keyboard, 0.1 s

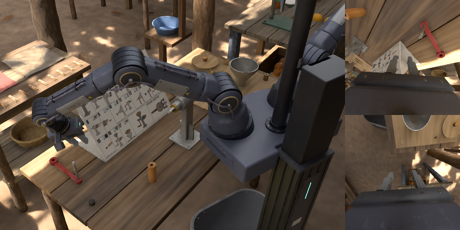R 526 705 1590, 0 100 0, -77 0 64, 52. L -333 899 935, 28 89 35, -95 31 -3, 28. Base. Camera 1856, 0 64 77, 100 1 0

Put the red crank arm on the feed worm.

L> a16 f8 w3 k4 q5 j1
